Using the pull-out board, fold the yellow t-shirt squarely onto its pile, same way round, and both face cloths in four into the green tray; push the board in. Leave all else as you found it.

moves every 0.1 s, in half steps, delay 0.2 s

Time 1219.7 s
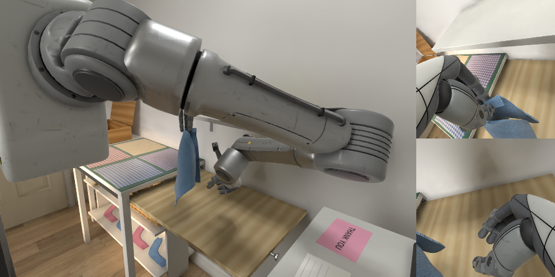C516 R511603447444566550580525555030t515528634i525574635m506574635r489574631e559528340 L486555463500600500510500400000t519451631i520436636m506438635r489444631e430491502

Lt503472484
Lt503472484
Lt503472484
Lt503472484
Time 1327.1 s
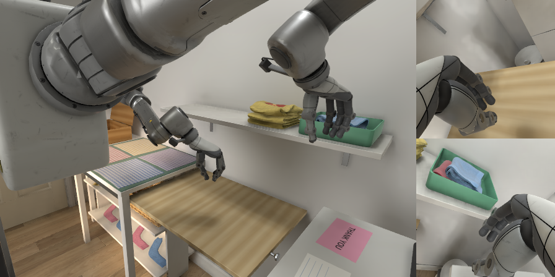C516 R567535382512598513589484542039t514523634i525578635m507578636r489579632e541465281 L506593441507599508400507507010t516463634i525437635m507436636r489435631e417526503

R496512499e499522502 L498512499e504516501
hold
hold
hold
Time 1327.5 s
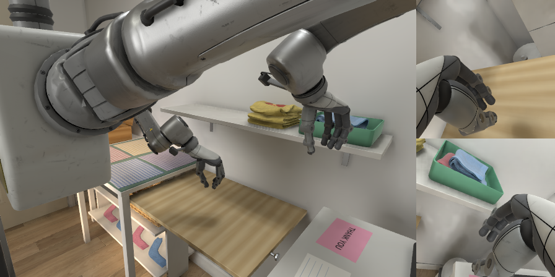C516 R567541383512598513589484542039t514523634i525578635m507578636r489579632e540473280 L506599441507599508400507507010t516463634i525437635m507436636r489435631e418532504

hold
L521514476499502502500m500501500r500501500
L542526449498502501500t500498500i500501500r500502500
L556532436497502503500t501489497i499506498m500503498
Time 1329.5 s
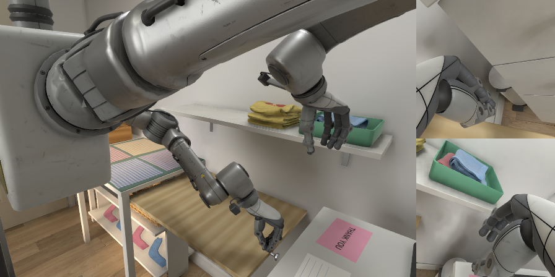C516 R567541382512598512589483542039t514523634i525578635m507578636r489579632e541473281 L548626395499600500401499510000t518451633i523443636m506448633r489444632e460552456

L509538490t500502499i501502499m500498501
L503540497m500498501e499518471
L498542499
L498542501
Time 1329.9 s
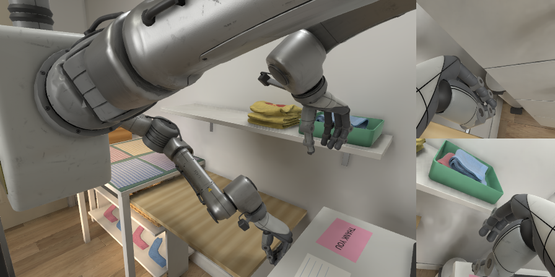C516 R567541382512598513589484542039t514523634i525578635m507578636r489579632e541473281 L553634391500600500401500510000t518453633i525443636m506447634r489444632e461556447

L496540501t500499500
L496524501
hold
Li499502500
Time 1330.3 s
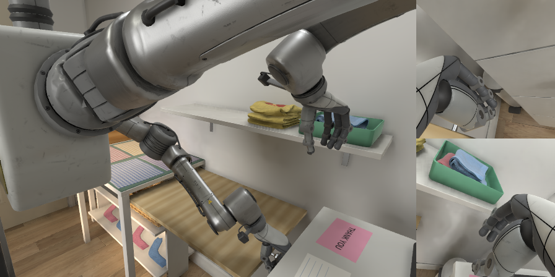C516 R567541382512598513589484542039t514523634i525578635m507578636r489579632e541473281 L553643391500600500401500510000t518455633i526443635m506446635r489444632e460561442

hold
L496498501t500498500
L490498508
L484498512
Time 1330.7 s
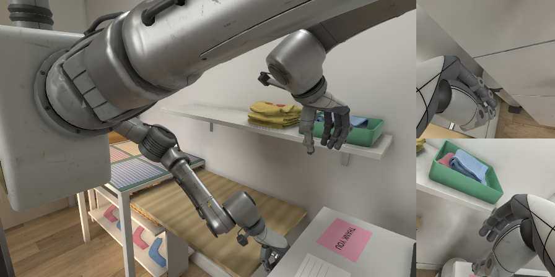C516 R567541382512598513589483542039t514523634i525578635m507578636r489579632e541473281 L553644391500600500401500510000t518455633i525443636m506446635r489444632e460562442

L481496518
L479496517
L479498517i499503499
L480500515
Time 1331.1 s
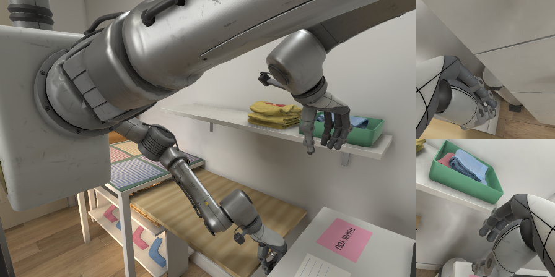C516 R567541382512598513589484542039t514523634i525578635m507578636r489579632e541473281 L551644393500600500401500510000t518454633i525443636m506446635r489444632e458562445

L477498517
L476500521t502492498i499506498m500502499r500504498e491494527
L472502528t502479491i497516493m500507496r500507497e488496530
L469502531t504467481i495523488m499511494r500509496
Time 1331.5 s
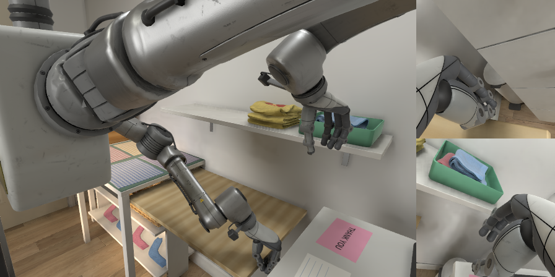C516 R567541382512598513589484542039t514523634i525578635m507578636r489579632e541473281 L547644395501600500401501511000t518452633i525442636m506445635r489440633e456563450

L467502533t504467480i494523488
L469502533t504469481
L477500523t503471483
Lt503472483
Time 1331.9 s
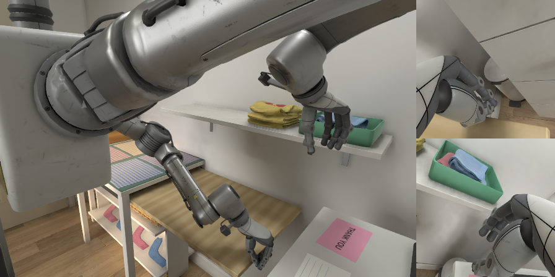C516 R567541382512598513589484542039t514523634i525578636m507578636r489579632e541473281 L542644400501600500401501511000t519447631i526441636m504450633r489440633e452563457

Lt503472483m501503498
L495500505t503472483
L492500506t503472483i494526487
L484500514501498502500t505479488i495522490m500501499r500506497
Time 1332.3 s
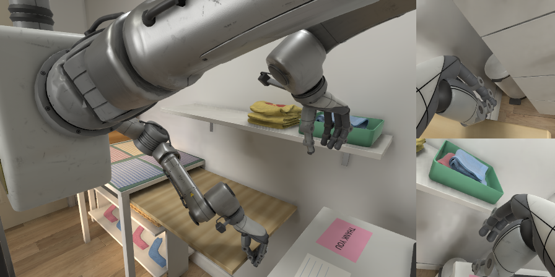C516 R567541382512598513589484542039t514523634i525578635m507578636r489579632e541473281 L540644402501600500401501511000t519446631i526441637m505452632r489442632e450563459

L473500526503494503500t503487492i496516493m500499500r500505498
L464500534503492503500t501495497i497511496m501498501r500505498
L461500539505492503500t499503500i499506498m501496502r499504498e482496528
L458502541505490505500t499507501i500503500m501496503r499504498e482494528
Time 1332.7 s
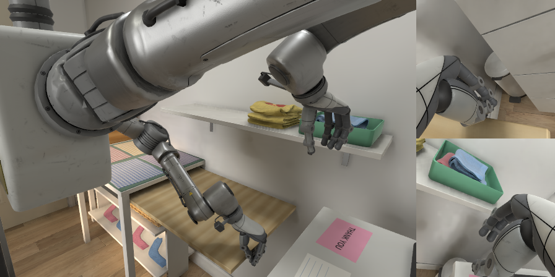C516 R568541382512598513589484542039t514523634i525578636m507578636r489579632e541473281 L538644404500600501401499510000t519446631i526441636m505451632r489440632e449563461

L457502545507488506500m500496502e480496528
L454504548507486506500r500505498e478498529
L454504550509486506500t501497499i498506498m500498501
L452504552509484506500t504482492i496514493m500503498r500508497
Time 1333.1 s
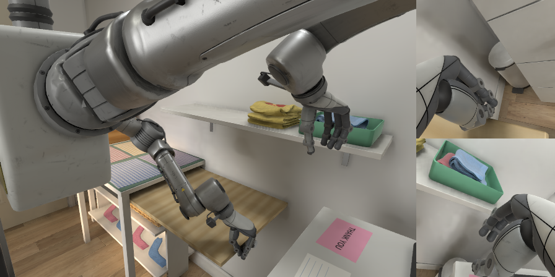C516 R567541382512598513589484542039t514523634i525578636m507578636r489579632e541473281 L530644411497600504400497505000t519451631i527441637m506449633r489437633e445562467

L452504552508482508500t507469484i494522489m499507496r499510496
L452504552510482509500t507470483i494522488m499507496
L452504550512482509500t506472484e484494521
L452504550513482507500e485494519
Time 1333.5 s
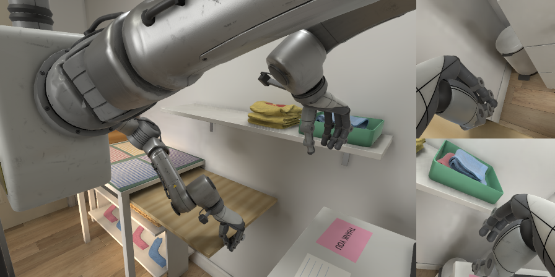C516 R567541382512598513589484542039t514523634i525578635m507578636r489579632e541473281 L522644419493599508400493495000t519447630i526442636m506450633r489437633e439562473

L452504550513482507500i494525488e483496516
L452504550513480507500t503474484i493526487e481500516
L452504550513480507500t504482490i495522491m501499501r500507497
L452504552514480508500t502489494i496517494m501497502r500506498
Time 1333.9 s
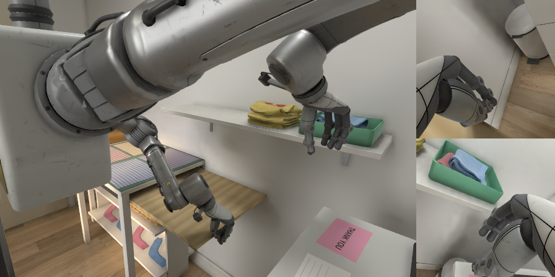C516 R567541382512598513589484542039t514523634i525578635m507578636r489579632e541473281 L513645428487598514402489483000t520444630i526440637m505455630r489439632e436562477

L452504550514480508500t501497497i499512496m501495503r500504498
L452504550514480508500t499505500i501508498m501493503r500503499
L452504550515480506500t498509502i499504500m501493504r500502499e485500511
L452504552517480506500t499507502r499502499e487498509
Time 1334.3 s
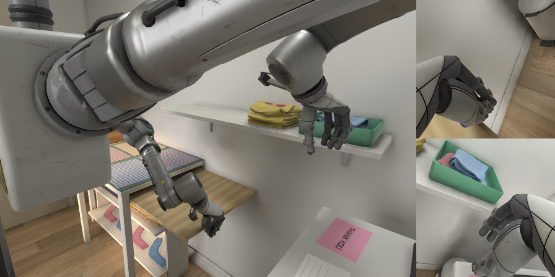C516 R567541382512598513589484542039t514523634i525578635m507578636r489579632e541473281 L504646437480596520406487470000t519446630i527440637m506453631r489439632e431563480

L452504552517480506500m500494503e485500509
L451504553515480506500r499502499e481504510
L452504552515482504500t499504501e481504510
L452504552517482505500
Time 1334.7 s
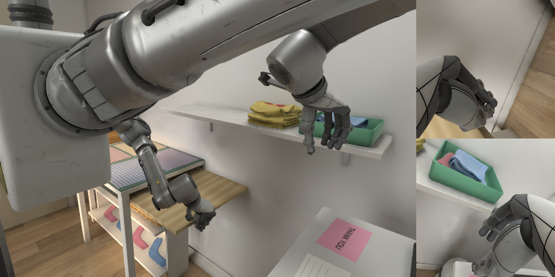C516 R567541382512598513589484542039t514523634i525578635m507578636r489579632e541473281 L495647446473593527411487457000t519451631i526442637m506451632r489438632e428563482

L452502552517482505500i500501500
L451502553515484504500m500496502
L449502553515484504500t500502500
L449500553515484504500e478498513
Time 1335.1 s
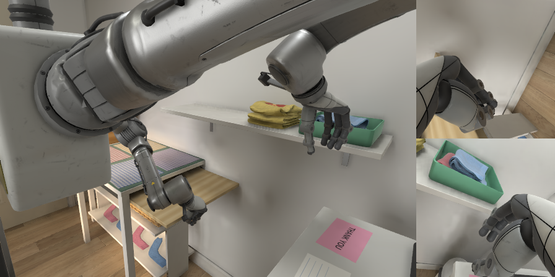C516 R567541382512598513589484542039t514523634i525578635m507578636r489579632e541473281 L486647456467589532417489446000t518453631i526443637m506448633r490438632e423564484

L450500551515486504500e480496513
L451500553516488502500t501495498i499504498m500502499e478496515
L449500553514488502500t504481492i497513495m500506497r499504498e474498514
L449498553514488502500t505476489i496514493m500508496r499505498e471496515
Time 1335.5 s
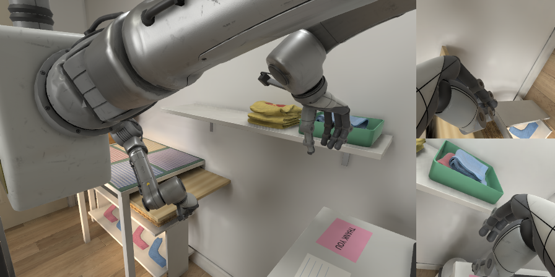C516 R567541382512598513589484542039t514523634i525578635m507578636r489579632e541473281 L477648465462585537422493437000t518454631i526443637m506446635r490438632e418564486

L447498552512488503500t503487494i497509496m500504498r499503499e471496515
L450496551512490501500t501497498i498504499m500501500r499502499e469494515
L450496549512490501500t499506501i500500501m500497501r499501500e469492515
L454496544t499506501e471490515
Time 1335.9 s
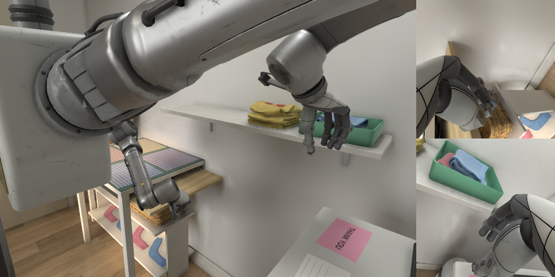C516 R567541382512598513589484542039t514523634i525578635m507578636r489579632e541473280 L468649475459582540427497432000t519449629i526443636m506449633r490438631e412564490

L458496541506496502500m500498501e473488518
L462496536e475486518
L464494534r498502499
L467494531t501494498i499503499m500502499r498503499
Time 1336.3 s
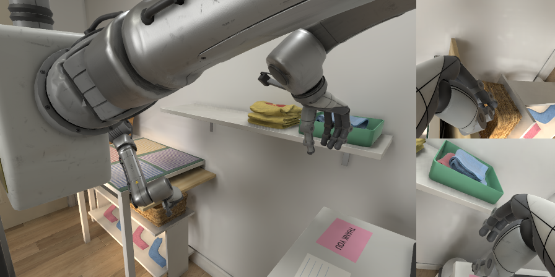C516 R567541382512598513589484542039t514523634i525578635m507578636r489579632e541473280 L460649482457580542430499429000t518455630i526444636m506446634r490438632e406562493

L472494528t504480492i497511495m500506497r499505498
L481494518t505476489i497513494m500507496
Lt503486494i498507497m500504498r499504498
Lt501495497i499501499m499500499r498503499
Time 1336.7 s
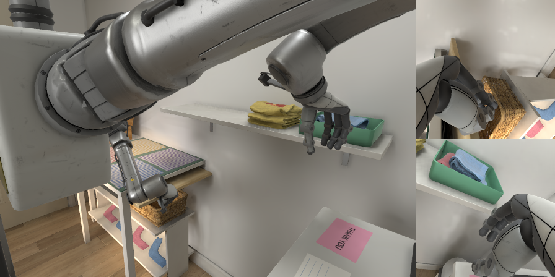C516 R567541383512598513589484542039t514523634i525578635m507578636r489579632e540473280 L454649488457580542430499429000t518453630i526446636m506447634r490438632e401560496

L495494505504498501500t499504500i499496501m499498501r498502499
Li500496501
Li501496501r499502499
L494492507t500501500
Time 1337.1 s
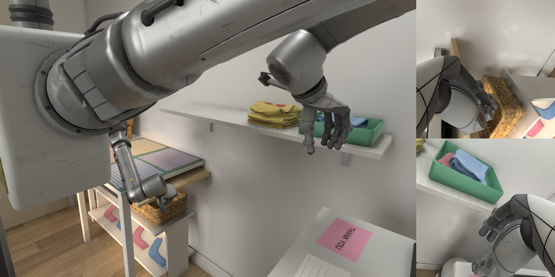C516 R567541382512598513589484542039t514523634i525578635m507578636r489579632e540473280 L454649488456579542430499429000t518454630i526446636m506447634r490438632e400560496

L489488512
L483484518t503487495i499504498m500504498r499504498
L477484523t506473487i497512494m500508496r498507497
L475488526t506471484i497514492m500508495
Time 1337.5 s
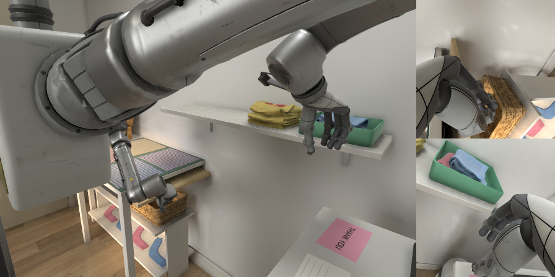C516 R567541382512598513589484542039t514523634i525578635m507578636r489579632e540473280 L453649488456579542430499429000t518457630i526446636m506446635r490437632e400560496

L471498525t504481490i497508496m500504498r499502499
L471500525t502492495i496502499m499501499r499500500e483486510
L471500524t500502500i497498501m499498501r500498501e485486511
L474498522t498509502i499496501m500496502r500497501
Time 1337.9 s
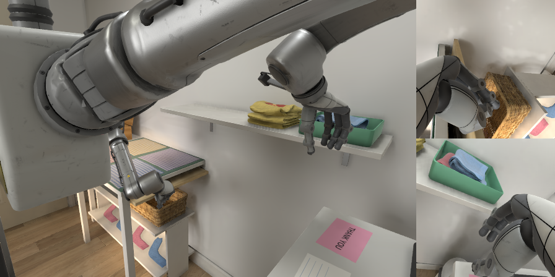C516 R567541382512598513589484542039t514523634i525578635m507578636r489579632e541473280 L450647492456579543430500429000t519448628i530447635m507450633r489442630e396557498

L474498520
L476500521t499506502
L478500519t501496500i499504500m500501500
L481500516t504479493i496513495m500506497r499500500
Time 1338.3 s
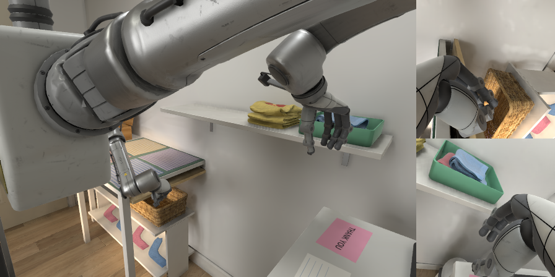C516 R567541382512598513589484542039t514523634i525578635m507578636r489579632e541473280 L446647495456579543430500429000t518455629i528442636m506447634r490441630e393555500

L486500513t507467484i494520490m499510494r499501500
Lt506474486i495517491m499508495
Lt503485492i498515494m500503498r500500501
Lt501494497i506513497m501497502r500498501
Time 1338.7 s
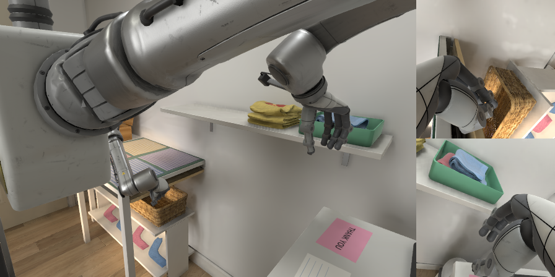C516 R567541382512598513589484542039t514523634i525578635m507578636r489579632e541473280 L443647498456579543430500429000t519448628i525442636m506450633r489441629e390554501

Lt500502500i506508499m501495503
L490502508505498503500t498510503i499501500m501494504r499497502
L487506509508498508500t498509502i499500500m500494503r499497502
L487506511510498511500
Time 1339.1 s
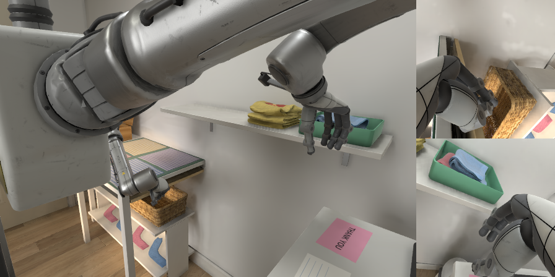C516 R567541382512598513589484542039t514523634i525578635m507578636r489579632e541473280 L443647498456579543430500429000t519448628i527441637m506452632r490441629e390554501

L484508514510500511500
L481508516510500509500t501496498i499504498m500501499r499498501
L479506517508498508500t504480492i497513494m500506497r499499501e509504496
L477504517507498506500t507468484i495519490m500510495r499500501e506498500
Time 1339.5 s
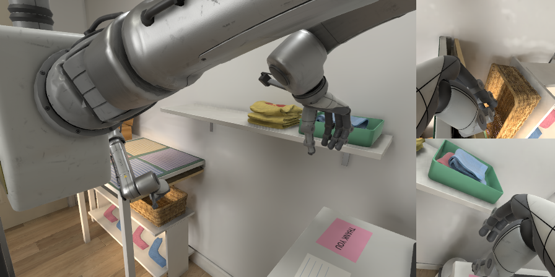C516 R568542382512598513589484542039t514523634i525578635m507578636r489579632e541473280 L443648498451573548430500429000t518456630i526442637m506446635r489442629e393556499

L475504518505498503500t505475487i497513493m500507496r499498501
Lt503486493i498509496m499503499r499497502
Lt501496497i497503499m498500500r499495503
Lt499505501i497497502m499498501r499493504
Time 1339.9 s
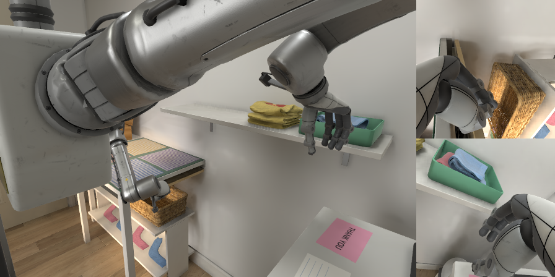C516 R568542382512598513589484542039t514523634i525578635m507578636r489579632e541473280 L443648499449569552429500429000t519450629i528446635m508449633r489443628e396557498

L477500519t499508502i498498501m500497501
Rt500499500i500501500m500501500r500501500 L479502517r499493504
Rm500502500r500502500 L487502511
Rm500501500r500501500 L495500503500496500500t502488496i498508497m500504498r499495503
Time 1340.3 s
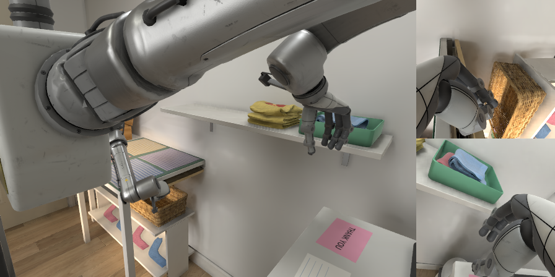C516 R568541382512598513589484542039t514523634i525578636m507578636r489579632e541473281 L443648499449568552429500430000t518453629i527443637m506447634r490441628e396558498

Rt500498500i500502500m500502500r500502500 L504500493t506473488i496517492m500508496r499497502
Rt500499500i500501500m500501500r500501500 L514496485497498497500t506472486i496516492m499509495r499499501
Rt500497500i500503500m500503500r500503500 L524492473494500492500t504482491i496511494m499503497r500499501
Rt500499500i500501500m500501500r500501500 L529484466492500492500t499503500i496499500m500494501r500500501e515498500
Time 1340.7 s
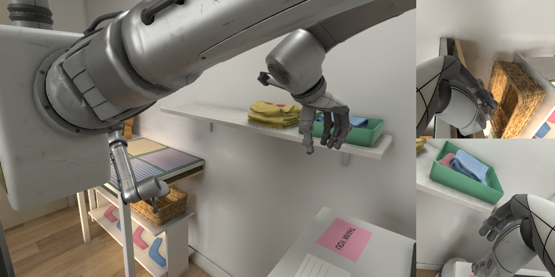C516 R567541383512598513589483543042t514522634i525580636m507580636r488580632e541473281 L443648498448568551430501428000t519450629i527445636m506448634r489439629e397559497

Rt500497500i500503500m500503500r500503500 L530480464490500489500t496521505i497488503m501489503r500496502e514494502
Rt500499500i500501500m500501500r500501500 L529474466489500487500t497518504i499491503m501489504r500500501
Rt499497500i500503500m500503500r500503500 L525470469487500486500t497517503i499491501m501490502r500497501
Rt500499500i500501500m500501500r500501500 L519466474487500486500t499506501m500494501r500499500
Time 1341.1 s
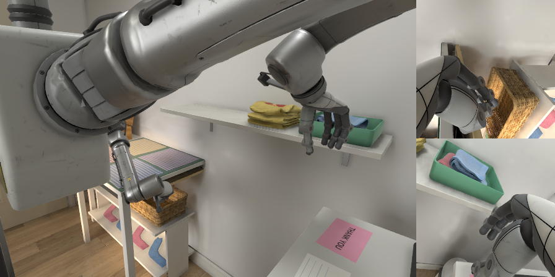C516 R567541382512598513589484542046t514520634i525582636m507582636r488583632e541473281 L449646492452573548430500428000t519452629i527441636m506446633r489437631e399559497

Rt499497500i500503500m500503500r500503500 L516460479487500486500t499505501i499496498m500493500r500495500
Rt500499500i500501500m499500500r500501500 L513458481487500486500t500502501
Rt499497500i500503500m500503500r500503500 L513458481485500486500t499504501i499495499m500494500r500494500e490476516
Rt500499500i500501500m500501500r500501500 L513460481485500486500i499497500e490474516
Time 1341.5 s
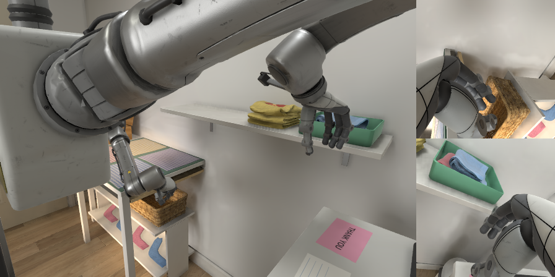C516 R567541382512598513589484542051t513518634i525585636m507585636r488585632e541473280 L454640486459582541430501428017t516468632i526433637m506435635r489435631e398556499

Rt499497500i500503500m500503500r500503500 L513458481487500486500t499505501i499495500m500494501r500494500
Rt500499500i500501500m500501500r500501500 L513458481487500486500t500503501i500497500m500496501r500496500
Rt499496500i500503500m500503500r500503500 L511458480487500486500t499505501i500495500m500494500r500494500
Rt500499500i500501500m500501500r500501500 L513458483487500486500t500501501i500498500m500498500r500498500
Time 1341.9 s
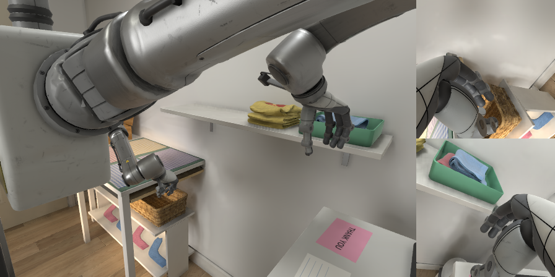C516 R567541382512598513589483542056t513515634i525587636m507587636r488588632e541473280 L458631481468589532430501428028t515472633i525428636m506428635r489428631e395552502

Rt499496500i500503500m500503500r500503500 L513460481487500486500t500503500i499497499m500496499r500496500
Rt500499500i500501500m500501500r500501500 L511460480485500486500t500499500i500499499m500499500r500499500e489480510
Rt499497500i500503500m500503500r500503500 L511458480485500486500t499503500i500496500m500496500r500496500e489476512
L511460482487500486500t499506500i500493500m500494500r500494500
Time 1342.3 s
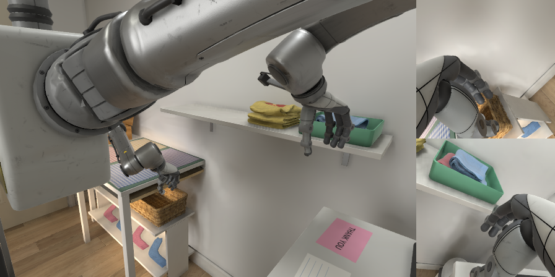C516 R567541382512598513589484542061t512512634i525589636m507590636r488590632e541473280 L461623477477594523430501428036t514476634i525424636m507423635r489423631e392549503

L505476489t498510500i500491500m500491500r500491500
L501492496t498511500i500490500m500490500r500490500
Lt499509500i500491500m500491500r500491500
hold
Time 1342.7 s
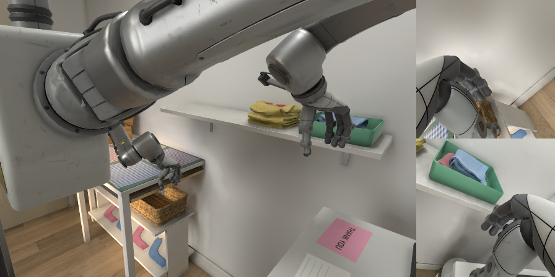C516 R567541382512598513589483542066t512510634i525592636m507592636r488593632e541473280 L464616473485598515430500428049t513482634i525416635m507416635r489416631e389545505

L498498499
hold
hold
R498496501
hold
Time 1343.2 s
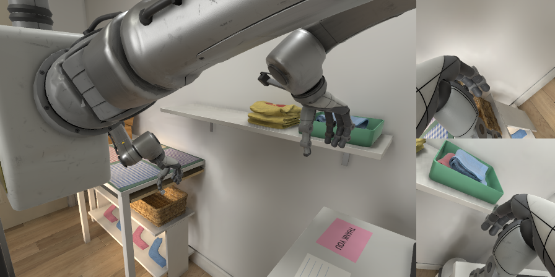C516 R567541382512598513589484542067t512510634i525592636m507592636r488593632e541473280 L464616473485598515430500428067t512490634i525407635m507407635r489407631e390545505

hold
hold
hold
hold
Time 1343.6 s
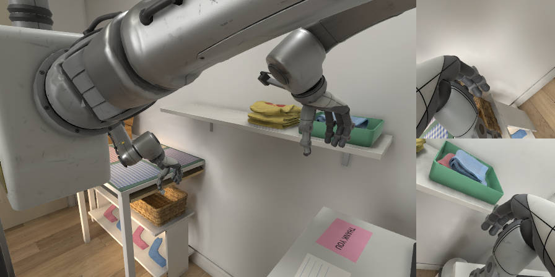C516 R567541383512598513589484542067t512510634i525592636m507592636r488593632e541473281 L464616473485598515430500428067t512490634i525407635m507407635r489407631e390545505

hold
hold
hold
hold
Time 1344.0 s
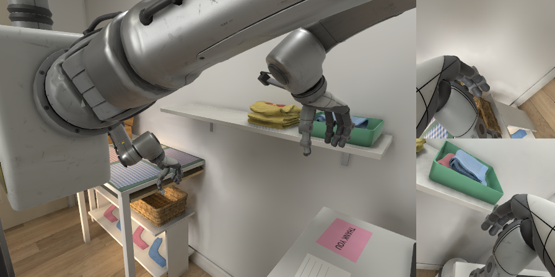C516 R567541383512598513589483542067t512510634i525592636m507592636r488593632e541473281 L464616473485598515430500428067t512490634i525407635m507407635r489407631e390545505

hold
hold
hold
hold
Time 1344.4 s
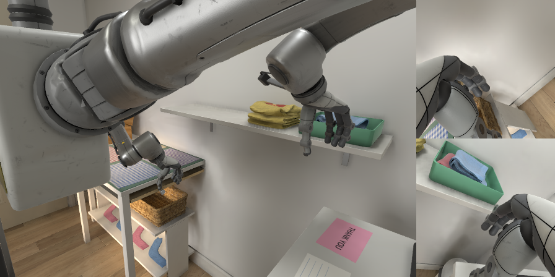C516 R567541383512598513589483542067t512510634i525592636m507592636r488593632e541473281 L464616473485598515430500428067t512490634i525407635m507407635r489407631e390545505

done
